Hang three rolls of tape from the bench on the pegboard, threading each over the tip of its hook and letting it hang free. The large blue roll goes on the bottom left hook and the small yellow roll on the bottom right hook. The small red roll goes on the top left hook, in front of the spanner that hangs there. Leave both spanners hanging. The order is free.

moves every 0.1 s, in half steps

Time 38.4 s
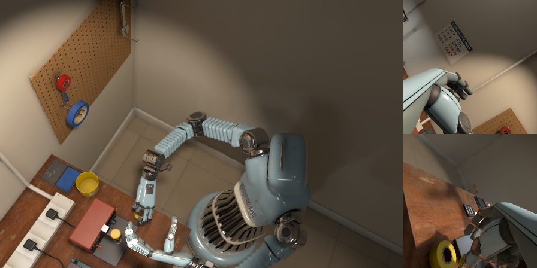C564 R505893334467594494507496400071t516545628i526632627m507633627r490563571l479560563e562866427 L512780299485491598599494514108t516477626i525345627m507345627r489344622l472344603e586852254

R500558490
R501550494
R502542498
R502524500
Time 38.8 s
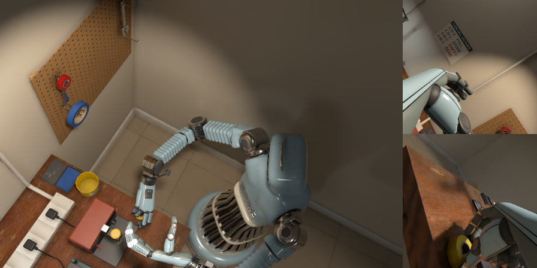C564 R505905333468594494507496400071t516545628i526632627m507633627r490563571l479560563e564870425 L512780299485491598599494514108t516477626i525345627m507345627r489344622l472344603e586852254

hold
hold
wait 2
Rt501510500i500490500m500490500
Rt501504500i500497500m500497500r500500499l501500499
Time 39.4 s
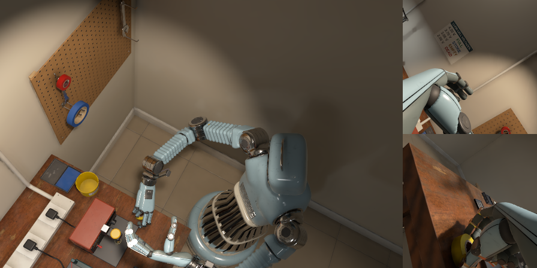C564 R505906333468594494507496400070t516546628i526632627m507632627r490563571l479560563e565870425 L512780299485491598599494514108t516477626i525345627m507345627r489344622l472344603e586852254

Rt500503500i500497500m500497500r500501501l501500500
Rt500505500i500496500m500496500
Rt500506500r500500499l501500498
Rt500512500i499492500m500492499r500500496l501500496
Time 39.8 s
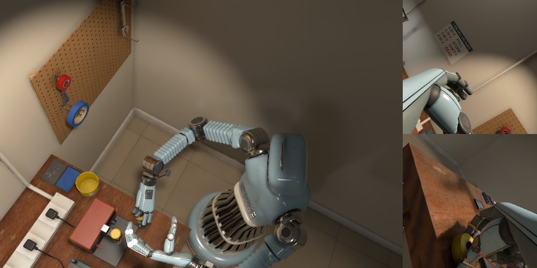C564 R505906333468594494507496400056t516553628i526625627m507626627r491563571l479560563e565870425 L512780299485491598599494514108t516477626i525345627m507345627r489344622l472344603e586852254

Rt500516500i499490500m500490499
Rt500514500r500500496l501500496
R501484504t501515499i499488499m500487498r500500496l501500496
R500458510r500500496
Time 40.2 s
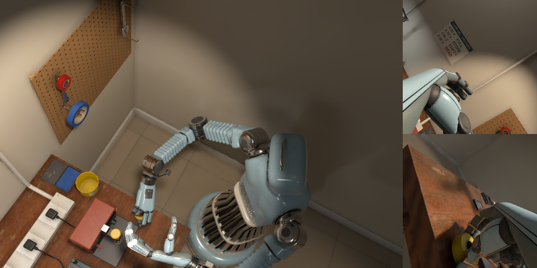C564 R505903333468594494507496400052t516556628i526624627m507625627r491562565l479561557e565870425 L512780299485491598599494514108t516477626i525345627m507345627r489344622l472344603e586852254

R498432523500504502500r499500496l501500497
R499416541499508504500r499500496l500500497
R498420561497512509500
R497438580494518511500r500501497l500500497
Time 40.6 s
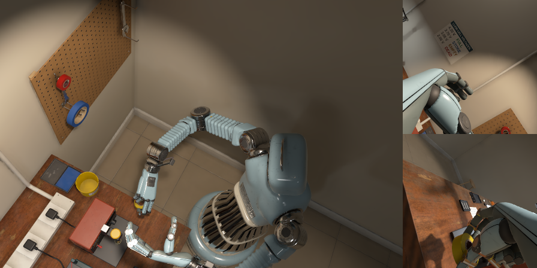C564 R504888342464593495502496400052t516556628i526624627m507625627r491562561l479561554e565863434 L512780299485491598599494514108t516477626i525345627m507345627r489344622l472344603e586852254

R491454593492524513500e561486565
R484466600492526515500r500501498l500501498e568492558
R476474601494526515500r499502498
R468480599494524515500
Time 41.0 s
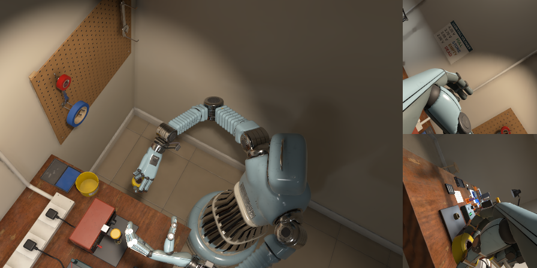C564 R499879365452588498482488402052t516556628i526624627m507625627r490564558l478562551e579860447 L512780299485491599599494514108t516477626i525345627m507345627r489344622l472344603e586852254

R468480599494524515500
R474480602494524513500
R481478605494524515500
R487476606494526515500
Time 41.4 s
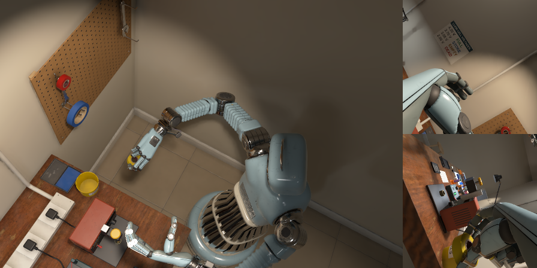C564 R494874387443582503467481408052t516556628i526624627m507625627r490564558l478562551e592859454 L512780299485491599599494514108t516477626i525345627m507345627r489344622l472344603e586852254

R491474605494526515500
R497472604494526515500
R501470603494526515500e561510502
R505468603494526515500e558514496
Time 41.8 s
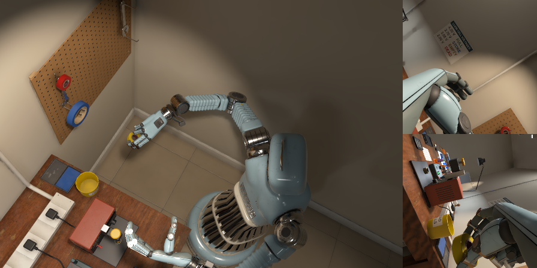C564 R493868407436576510455473415052t516556628i526624627m507625627r490564558l478562551e606860456 L512780299485491599599494514108t516477626i525345627m507345627r489344622l472344603e586852254

R507466602494528515500
R511466602495528517500
R514464599495528517500
R514462599493530517500
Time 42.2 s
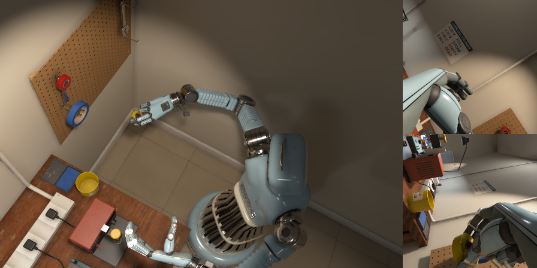C564 R495858432430568521442461428052t516556628i526624627m507625627r490564558l478562551e617863454 L512780299485491599599494514108t516477626i525345627m507345627r489344622l472344603e586852254

R514458597493532517500
R516458597493532517500
R516456597493532519500
R514456595493532519500
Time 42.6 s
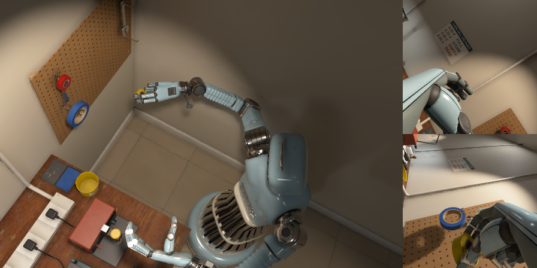C564 R498848453427560534433449446052t516556628i526624627m507625627r490564558l478562551e624865452 L512780299485491599599494514108t516477626i525345627m507345627r489344622l472344603e586852254

R512456595493532519500
R508458596493530519500
R506458596491530518500
R504460597491530518500
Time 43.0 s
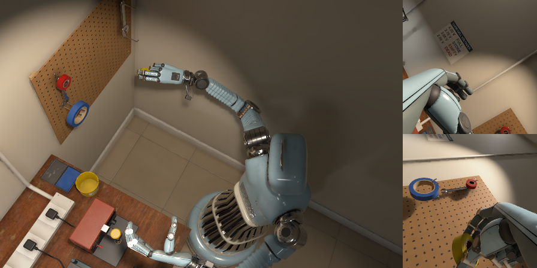C564 R500839475429553546431437465052t516556628i526624627m507625627r490564558l478562551e624867450 L512780299485491598599494514108t516477626i525345627m507345627r489344622l472344603e586852254

R500462597493530517500
R498462598495530517500
R496464598495530517500
R496466596493528517500
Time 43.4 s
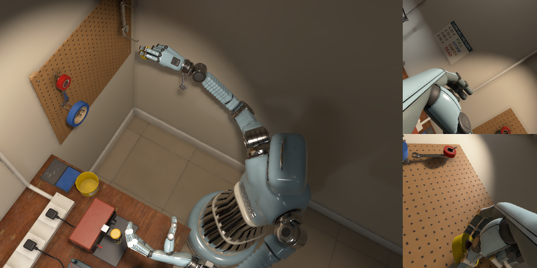C564 R500831497433546558434427483052t516556628i526624627m507625627r490564558l478562551e616869449 L512780299485491598599494515108t516477626i525345627m507345627r489344622l472344603e586852254

R497470582494524515500e443512487
R498478559496518511500e451510488
R498488535499512506500
R498494512500506502500
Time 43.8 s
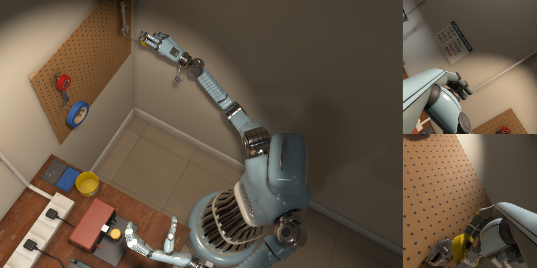C564 R499827508437544564438422492052t516556628i526624627m507625627r490564558l478562551e607870448 L512780299485491598599494515108t516477626i525345627m507345627r489344622l472344603e586852254

hold
Rt502515499l501501499
hold
R494508503500500502500
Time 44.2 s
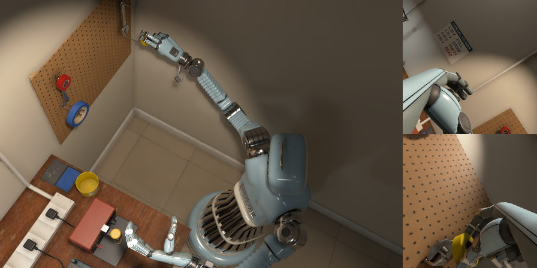C564 R499827508437544565438422492052t516556628i526624627m507625627r490564558l478563551e606871447 L512780299485491598599494514108t516477626i525345627m507345627r489344622l472344603e586852254

R481522507501498504500
R473530510501498504500
R474532514e540428556
R478530514500500502500e537410563
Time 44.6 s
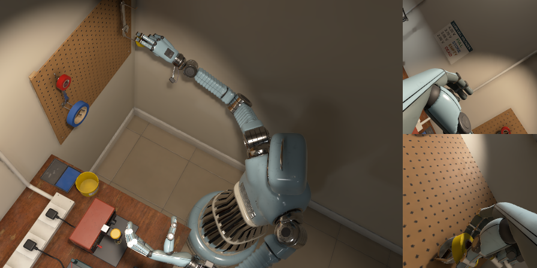C564 R494832510436542564440421491052t517556628i526624627m507625627r490564558l478563551e611862455 L512780299485491598599494514108t516477626i525345627m507345627r489344622l472344603e586852254

R482526513500500502500e513428544
R479522510501500506500
R481520509504500510500
R485518509508500513500
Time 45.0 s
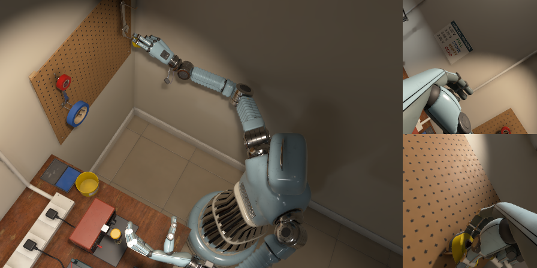C564 R489838513433536565445417490052t517556628i526624627m507625627r490564558l478563551e611851461 L512780299485491598599494514108t516477626i525345627m507345627r489344622l472344603e586852254

R487516508511500518500
R487516506511500520500
R485516505510500521500
R485514507509500519500
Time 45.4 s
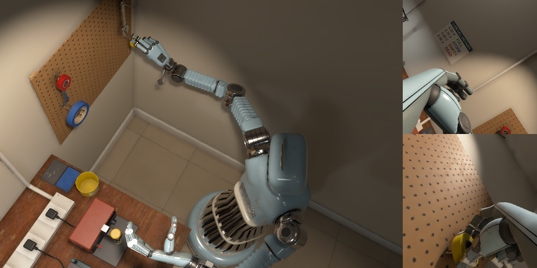C564 R486841515429520567458411483052t517556628i526624627m507625627r490564558l478563551e602851460 L512780299485491598599494515108t516477626i525345627m507345627r489344622l472344603e586852254

R487512506506500513500
R490510504503500508500
hold
hold
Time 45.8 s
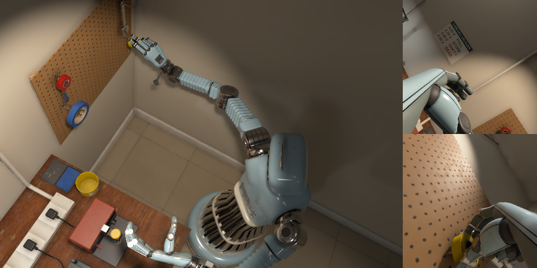C564 R484842515428515568463409480052t517556628i526624627m507625627r490564558l478563551e594852458 L512780299485491598599494515108t516477626i525345627m507345627r489344622l472344603e586852254

R500500500
hold
Rt500508500i499494500m500494500
Rt501500500i500500501m500499500l500500501
Rt500498500i500502500m500502500l500500501
Rt500496500i500504500m500504500l500500499
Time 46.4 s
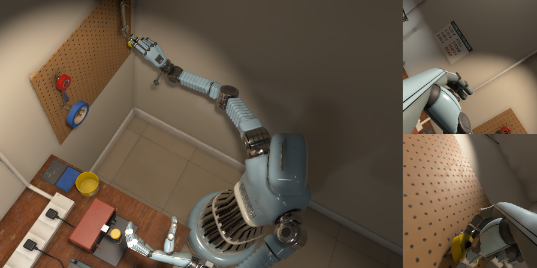C564 R484842515428515568463409480055t517554629i526625628m507626628r490564558l478563551e594852458 L512780299485491598599494514108t516477626i525345627m507345627r489344622l472344603e586852254

Rt500496500i500504499m500504500l501500499
Rt500497500i500503500
Ri500502500r500500502l501500502
R500498500t500498500r500499506l502497505
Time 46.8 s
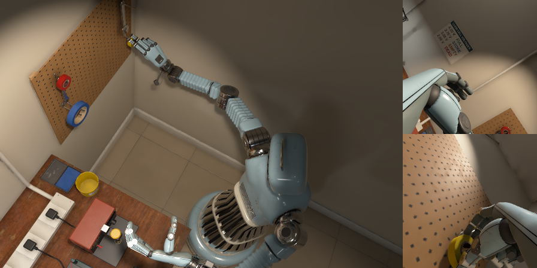C564 R484842515428515568463409480063t517550629i526630627m507630627r490564558l478563551e594852458 L512780299485491598599494514108t516477626i525345627m507345627r489344622l472344603e586852254

R511498494t499494499i500505500m500504500r500499505l501499504
R528500485r501499508l501499507
R551500475t500487499i500511500m500511500r501500505
R569500466t500488499i499511500m500511500r500501505l501500505
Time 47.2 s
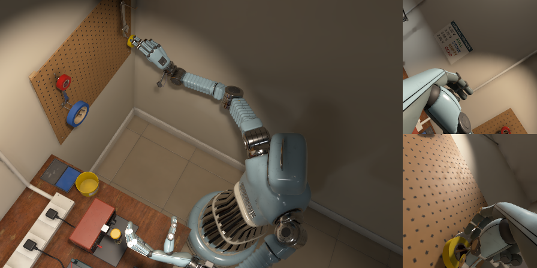C564 R490842512428516568462409481077t516543628i526637628m507636628r491563567l479561559e603854459 L512780299485491598599494514108t516477626i525345627m507345627r489344622l472344603e586852254

R579502463r499500503l501500503
R583504460t500496499r499500503e594510495
R581506460l501500501e588506492
R575508463r500500502e581504487
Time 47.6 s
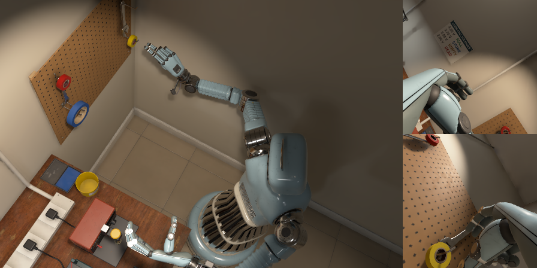C564 R507843504428516568462410481094t516534627i525645628m507644628r490563570l479561562e624857458 L512780299485491599599494514108t516477626i525345627m507345627r489344622l472344603e586852254

R562506469e564502485
R545506476e545500489
R526504486
R511502494
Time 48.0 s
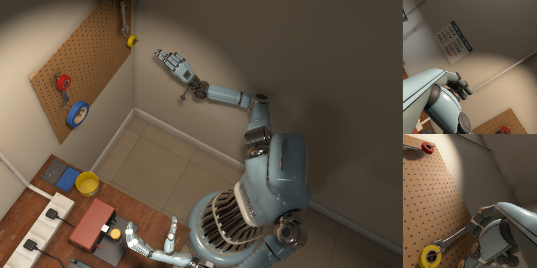C564 R518845499428515568462409481094t516534626i525645628m507644628r491563571l479561562e635857455 L512780299485491598599494514108t516477626i525345627m507345627r489344622l472344603e586852254

hold
hold
hold
hold
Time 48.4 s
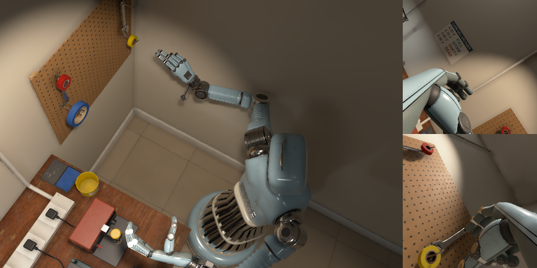C564 R518845499428515568463409480094t516534626i525645628m507644628r491563571l479561562e635857455 L512780299485491598599494514108t516477626i525345627m507345627r489344622l472344603e586852254

hold
hold
hold
hold
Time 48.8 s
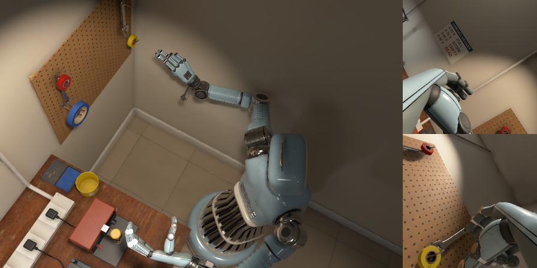C564 R518845499428515568463409480094t516534626i525645628m507644628r491563571l479561562e635857455 L512780299485491598599494515108t516477626i525345627m507345627r489344622l472344603e586852254

done
